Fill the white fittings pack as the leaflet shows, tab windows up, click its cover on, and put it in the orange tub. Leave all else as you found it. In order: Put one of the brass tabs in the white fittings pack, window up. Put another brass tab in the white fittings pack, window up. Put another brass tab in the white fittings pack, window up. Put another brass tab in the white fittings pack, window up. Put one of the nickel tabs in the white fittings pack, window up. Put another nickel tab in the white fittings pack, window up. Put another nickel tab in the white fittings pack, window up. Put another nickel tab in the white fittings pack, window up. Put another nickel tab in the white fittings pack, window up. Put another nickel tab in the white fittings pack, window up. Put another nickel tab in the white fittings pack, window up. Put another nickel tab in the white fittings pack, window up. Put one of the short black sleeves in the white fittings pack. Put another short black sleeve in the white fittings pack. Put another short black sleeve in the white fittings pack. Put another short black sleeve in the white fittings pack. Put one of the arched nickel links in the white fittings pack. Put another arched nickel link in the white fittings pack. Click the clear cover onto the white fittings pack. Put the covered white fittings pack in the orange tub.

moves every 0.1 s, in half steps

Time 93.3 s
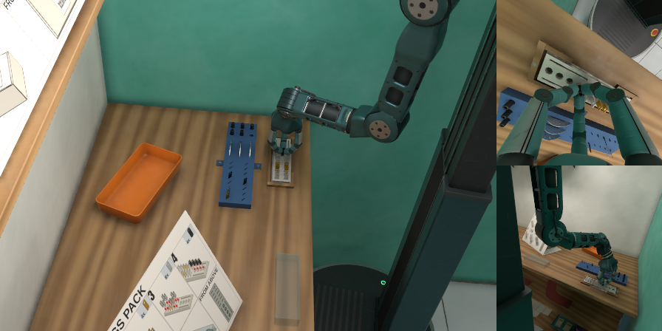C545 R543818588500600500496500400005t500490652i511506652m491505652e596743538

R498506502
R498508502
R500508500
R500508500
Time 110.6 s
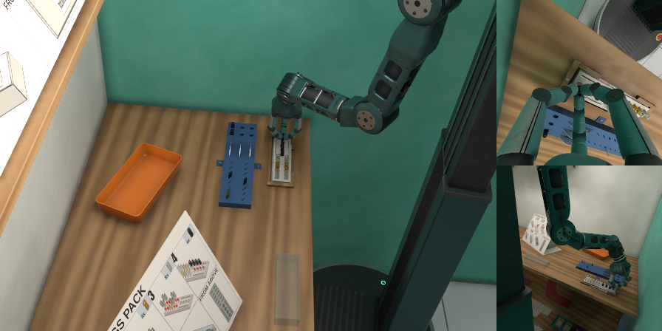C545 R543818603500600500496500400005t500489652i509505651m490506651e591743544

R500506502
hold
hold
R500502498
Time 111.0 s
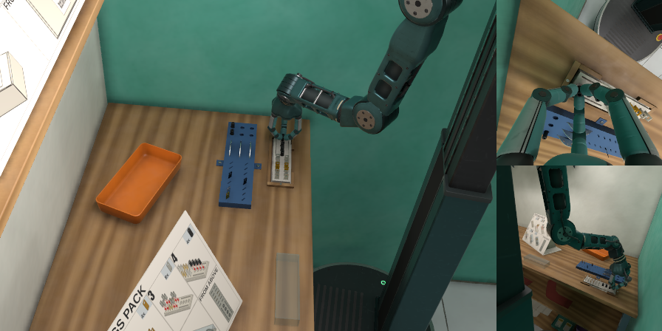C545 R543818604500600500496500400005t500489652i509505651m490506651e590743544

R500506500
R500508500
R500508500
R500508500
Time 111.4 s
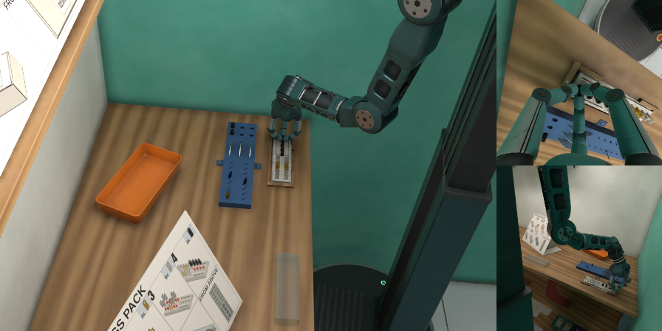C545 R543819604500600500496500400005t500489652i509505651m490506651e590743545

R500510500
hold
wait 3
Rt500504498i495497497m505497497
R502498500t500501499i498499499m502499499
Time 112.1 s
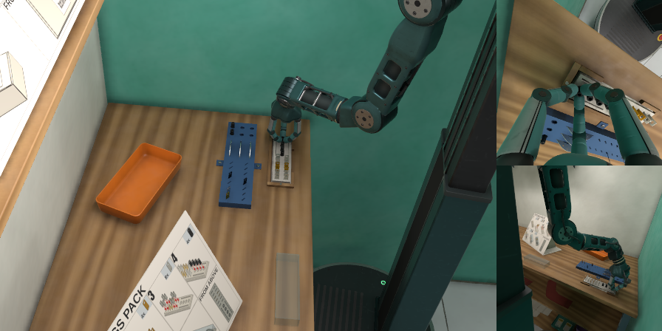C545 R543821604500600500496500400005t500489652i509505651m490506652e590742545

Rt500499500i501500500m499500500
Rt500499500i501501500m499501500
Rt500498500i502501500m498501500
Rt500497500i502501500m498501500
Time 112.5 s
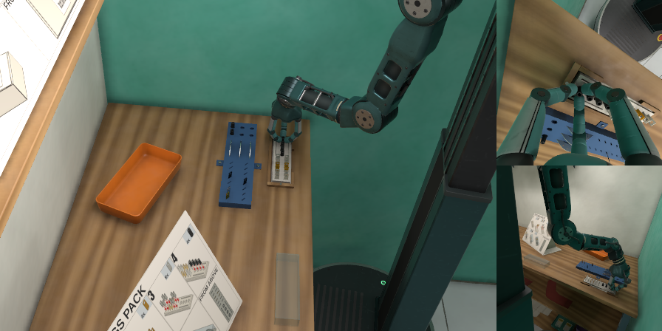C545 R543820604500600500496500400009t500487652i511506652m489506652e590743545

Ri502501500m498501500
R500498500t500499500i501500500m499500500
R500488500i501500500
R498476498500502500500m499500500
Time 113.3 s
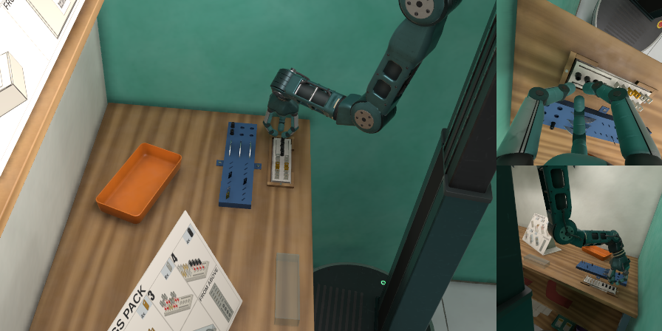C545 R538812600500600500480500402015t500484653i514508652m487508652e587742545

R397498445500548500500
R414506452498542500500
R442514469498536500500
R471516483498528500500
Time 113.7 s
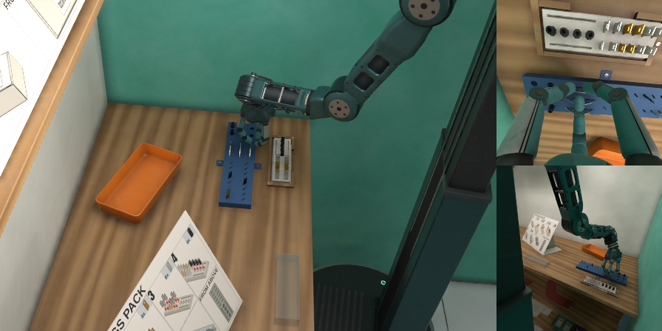C545 R520813591500600501452500412016t500484653i514508653m486508653e570737549

R492512494
R500504498500504500500
R500500500
R498500500500500500500
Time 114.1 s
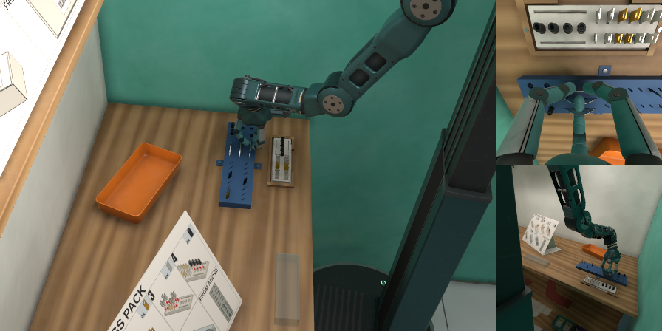C545 R519815590500600501446501416016t500484653i514508653m486508653e567736550

hold
R500500500
hold
R502508500
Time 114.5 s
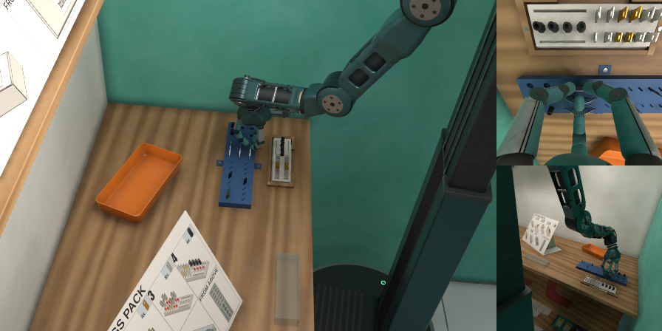C545 R519815590500600500446500416016t500484653i514508653m486508653e567736550

R500516500
R498516500
R498512500t500503500i497498500m503498500
R500508498t500506500i495497500m505497500
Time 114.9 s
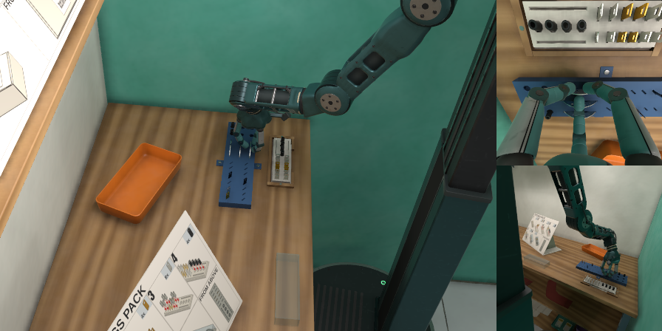C545 R519818590500600500446500416015t500484653i514508653m486508653e565735551

R502506500
Rt500506500i495497500m505497500
R500500500t500506500i495497500m505497500
Rt500502499i495497499m501499499
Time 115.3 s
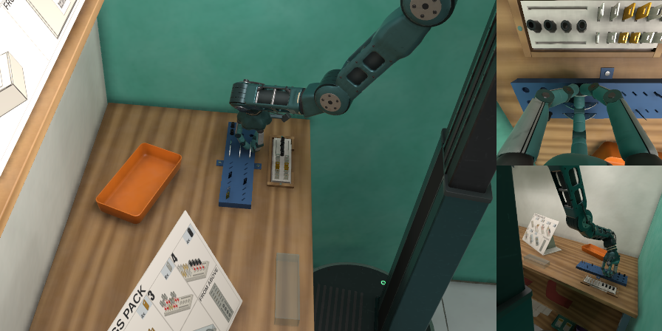C545 R519818590500600500446500416003t500491653i508505653m491505654e565735551

Rt500503498i496498497m506497496
R500492500t500505496i493496494m510494493
R502480500t500509495i489494492m513492492
R506462502
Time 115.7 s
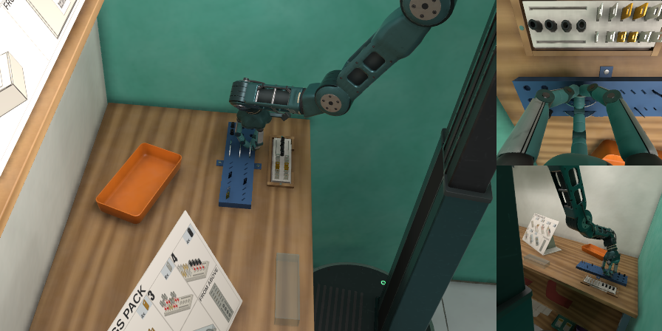C545 R519816590500600500446500416000t500492652i507504652m491505653e566735551

R520454503i490494494
R563460513
R609478521
R631498524
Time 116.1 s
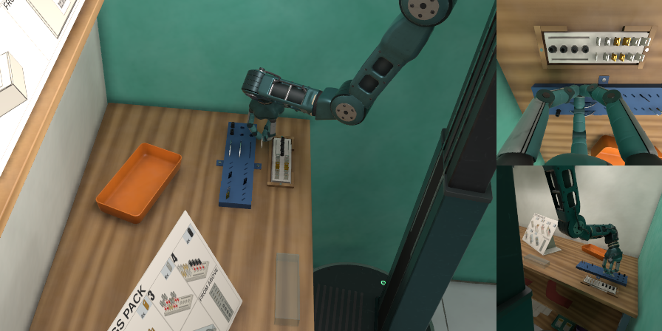C545 R531809592500600500446500416000t500493652i506504652m491505653e579740547

R623514522
R581532514
R534542506
R504538502
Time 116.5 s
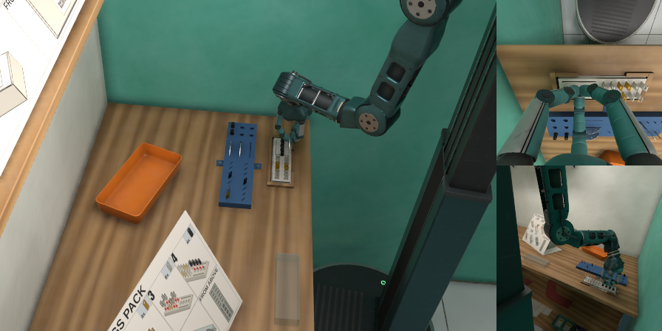C545 R548814595500600500446500416000t500493652i506504652m491505653e591743543

R498526500
R498512500
hold
hold
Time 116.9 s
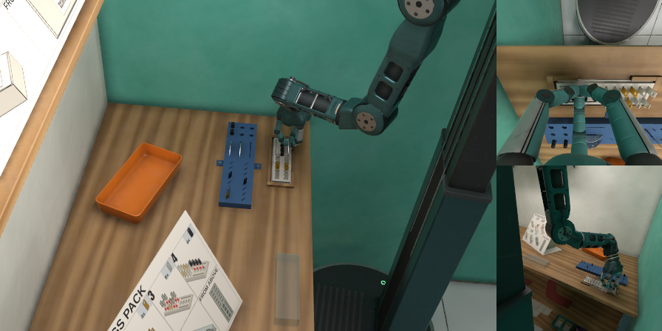C545 R548818596500600500446500416000t500493652i506504652m491505653e590743543

hold
R500502500
R500504500
R500506502
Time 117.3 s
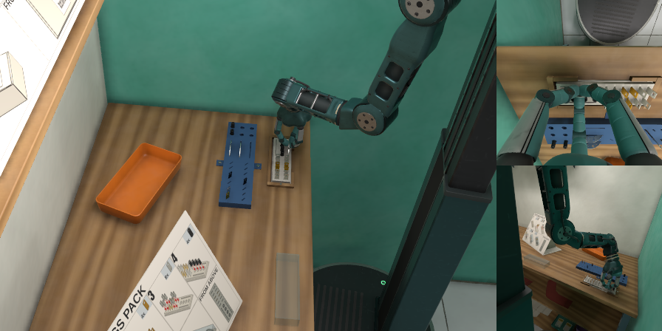C545 R548818596500600500446500416000t500493652i506504652m491505653e590743543

R500508502
R500508500
R500508500
R500504500
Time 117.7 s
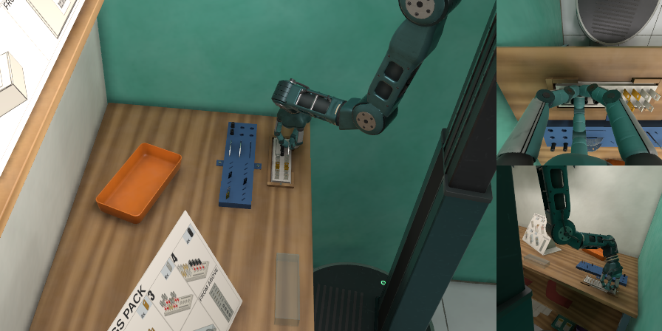C545 R548820596500600500446500416000t500493652i506504652m491505653e590743544

hold
hold
R502500500t500506497i491495495m511494494
R504498500t500501498i497498497m505497496
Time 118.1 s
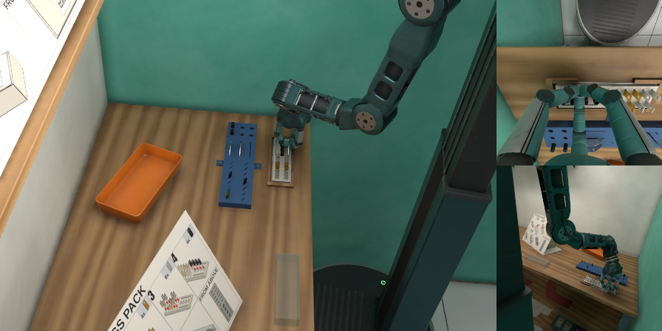C545 R548820596500600500446500416000t500493652i506504652m491505653e590743544

Rt500494500i504502500m498501499
Rt500492501i507504501m495503500
Rt500492501i508504501m495503500
hold
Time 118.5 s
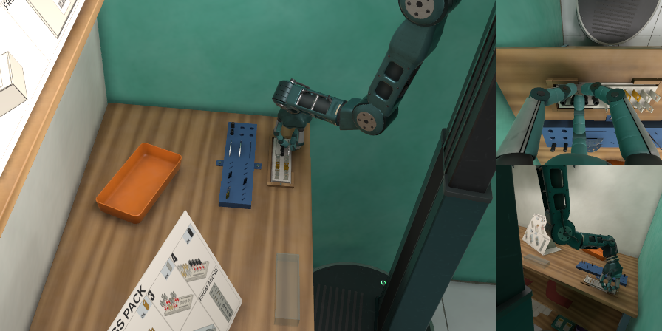C545 R549820596500600500446500416012t500485652i512507652m488507652e590743543

Rt500499500i502501500
hold
hold
R500498500
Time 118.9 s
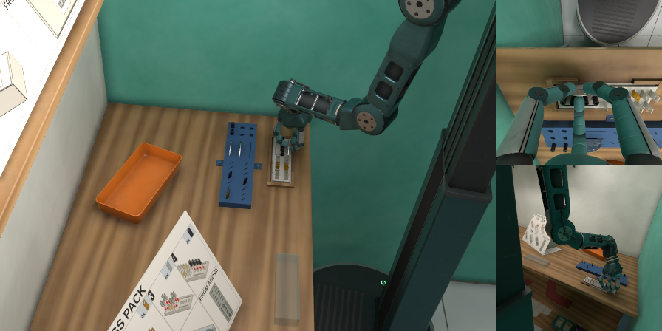C545 R549820596500600500446500416016t500484652i514508652m486508652e590743543

R500488500
R498476500500498500500
R492466498500482500500m501500500
R480466495500464500500
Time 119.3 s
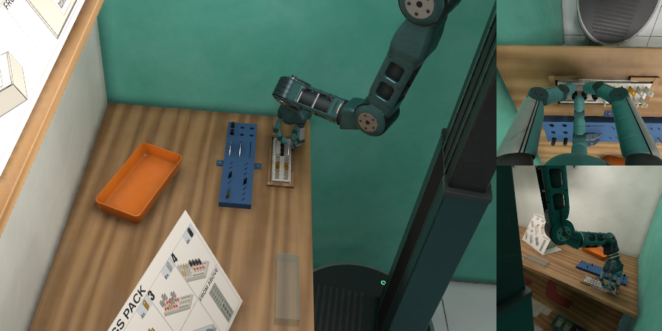C545 R548815596500600500450500413016t500484652i514508652m486508652e591743542

R448476493500446500500
R411486488500436500500
R381494486500430500500
R369500482500430500500
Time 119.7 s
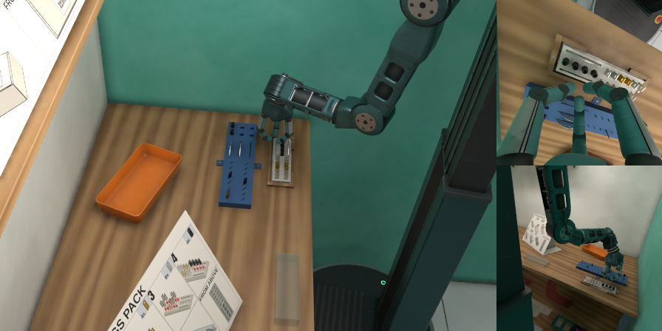C545 R532812593500600500490500401015t500484652i514508652m486508652e586742544

R377504484500430500500
R399508487498432502500
R435512491498442502500
R468514496500456502500
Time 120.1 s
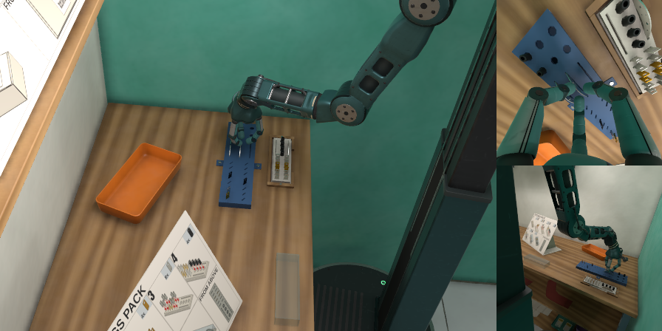C545 R512813591501600500532500405015t500484652i514508652m486508652e575739547

R490512498500476502500
hold
hold
hold
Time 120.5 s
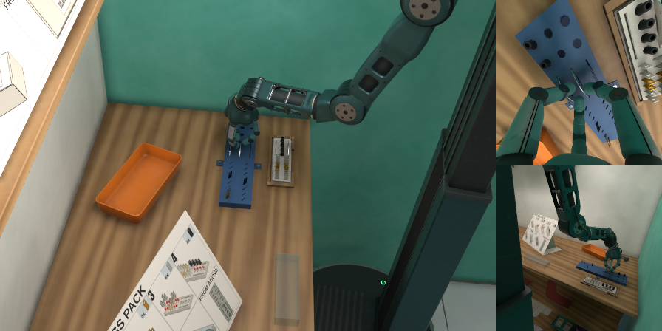C545 R510815591500600500546500411015t500484652i514508652m486508652e575739548

R500508500
R502516498
R502516498
R500512500t500502500i498499500m502499500
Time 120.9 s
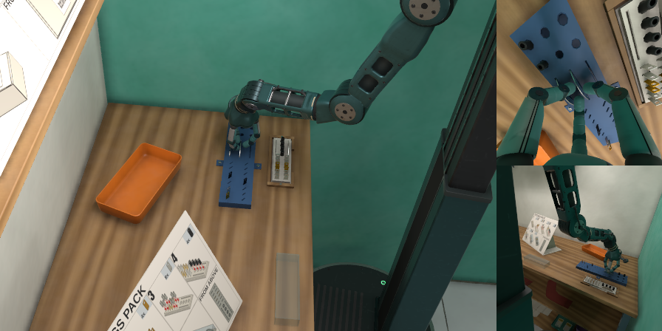C545 R510817590500600500546500411015t500484652i514508652m486508652e575739548

R498508500t500505500i496498500m504498500
hold
R500502500t500505500i496498500m504498500
Rt500505500i496498500m504498500
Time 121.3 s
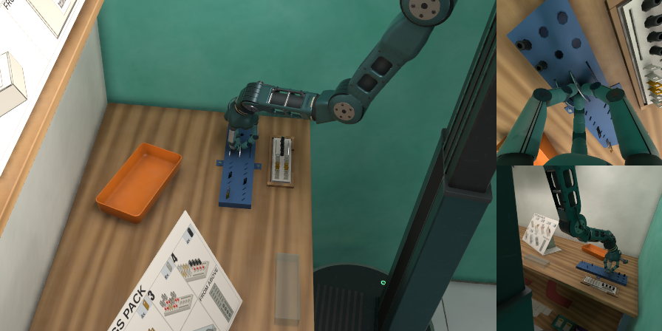C545 R510818590500600500546500411006t500489652i510506652m490506652e574739548

Rt500505500i496498500m504498500
R500498500t500499500i501500500m504498500
R500492500m505497500
R500482500t500504498i495497497m504498498
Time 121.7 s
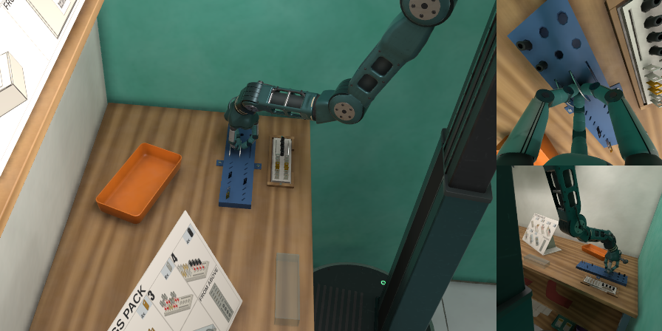C545 R510818590500600500546500411004t500490653i511506653m493504653e575739548

R504464502t500509497i490494495m507496495
R518452503t500511495i486492493m510494492
R561460511
R601478521
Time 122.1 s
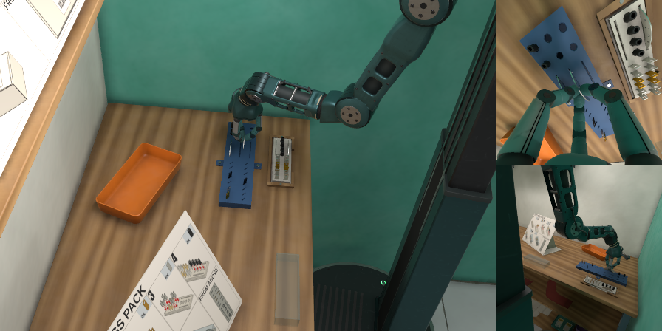C545 R515810592500600500546500411000t500493652i509505652m494504652e581741546

R625498524
R617514524500498500500
R577532514
R530542507
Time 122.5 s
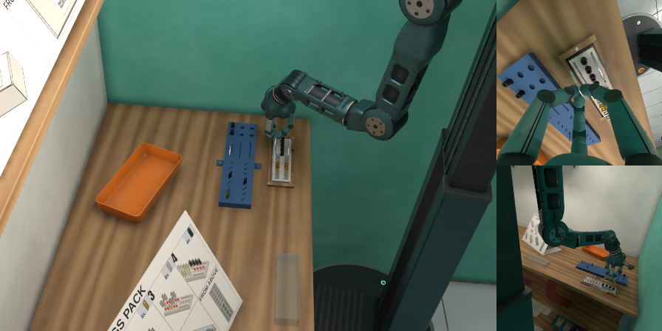C545 R536811596499600500546500411000t500493652i509505652m494504652e596743539

R502538500
R496526500
hold
R502504500
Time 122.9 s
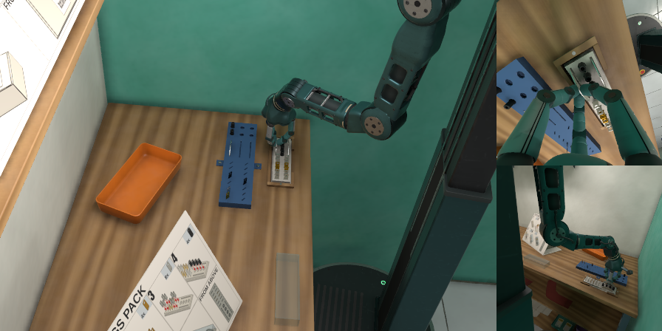C545 R537818596500600500546500411000t500493652i509505652m494504652e595743540

hold
hold
R500502500
R500504502
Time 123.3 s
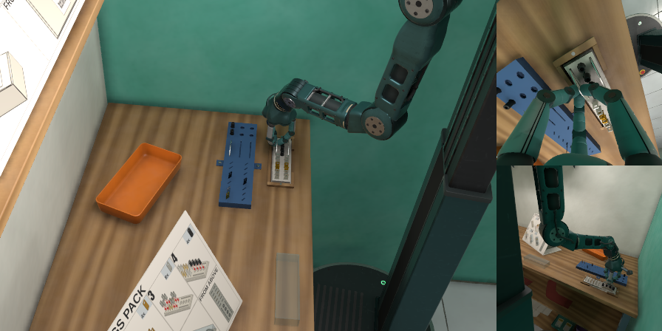C545 R537818596500600500546500411000t500493652i509505652m494504652e595743540

R502508502
R502508500
R502508498
R500506500
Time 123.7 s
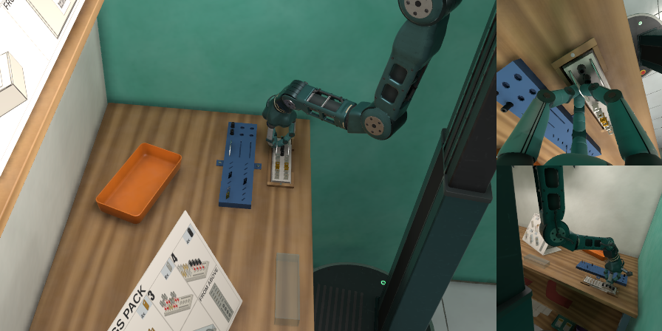C545 R538819596500600500546500411000t500493652i509505652m494504652e595743540

R498504500
hold
hold
R500500500
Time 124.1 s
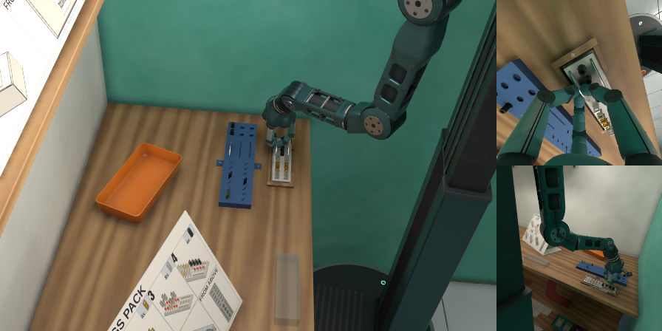C545 R537820596500600500546500411000t500493652i509505653m494504652e595743540

Rt500506497i491495495m507496495
Rt500502499i497498499m503499499
R498498500t500499500i501500500m499500500
Rt500499500i501501500
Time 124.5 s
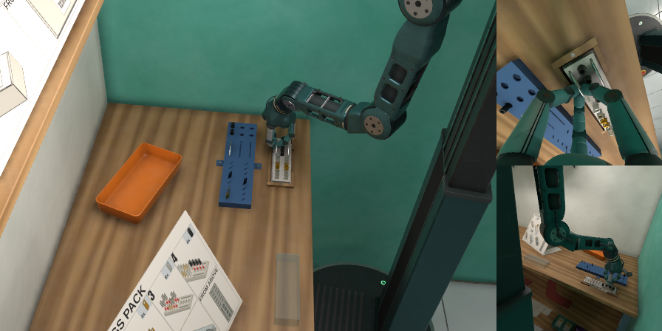C545 R537820596500600500546500411001t500492652i510506653m493504652e595743540

Rt500498500i501501500m498501500
Rt500498499i501501499
Rt500494500i504503499m495503500
Rm495503500
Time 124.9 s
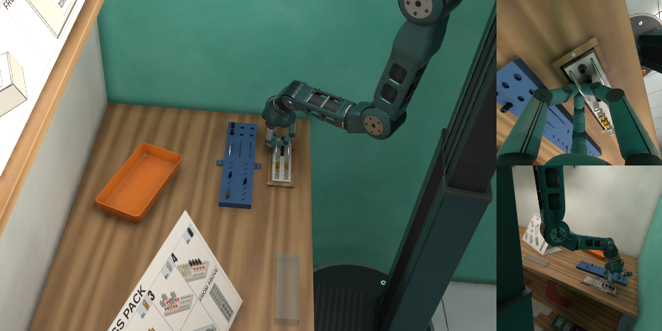C545 R537820596500600500546500411007t500489652i512507652m491505652e595743540

Ri503502500
Rt500498500
hold
R500494500
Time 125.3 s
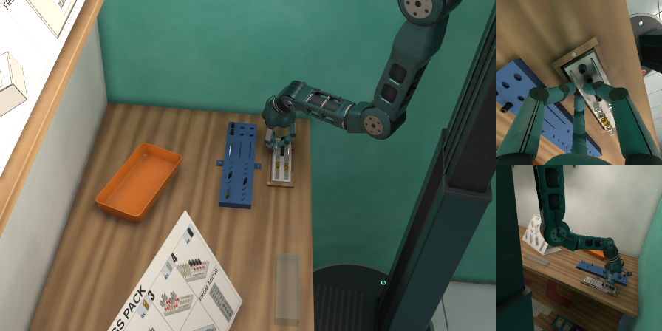C545 R537820596500600500546500411014t500485652i514508652m487508652e594743540

R500486500t500497500i503502501m497502500
R500478500t500491500i508504500m492505500
R500472500t500486500i512507500m488507500
R500458496t500483500i515508500m485509500
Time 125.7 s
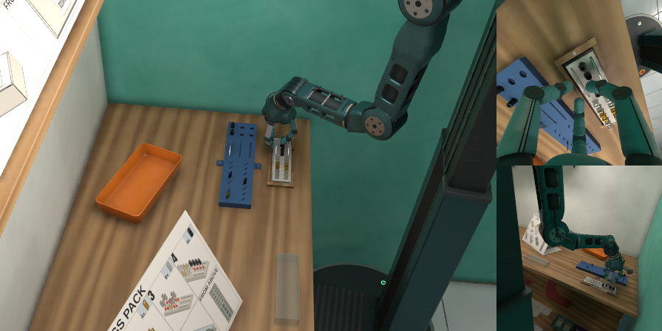C545 R537816596500600500546500411029t500476652i520512652m481511652e595743540

R501448486t500483500i516509500m484509500
R501456448t500482500i516509500m483510500
R502474410t500482500i516509500m483510500
R502488384t500484500i514508500m485509500
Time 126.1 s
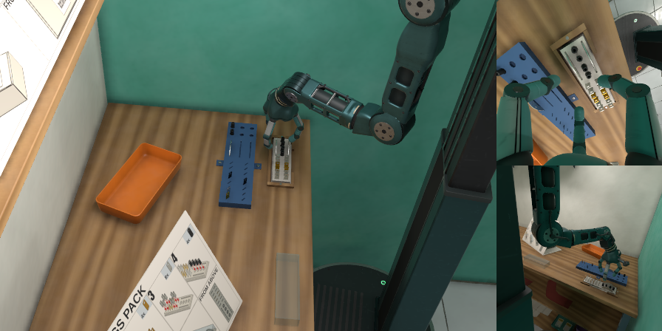C545 R537807587500600501546501411073t500454652i539522653m461522652e601744535

R502492380
R502496380m495503500
R500496380
R500498382
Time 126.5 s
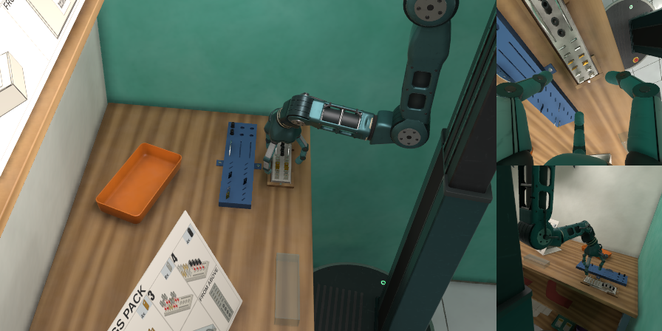C545 R538806562500600501546501411094t500444652i547527653m452528652e611743534

R502500382
R500500380
R500500378
R500500378
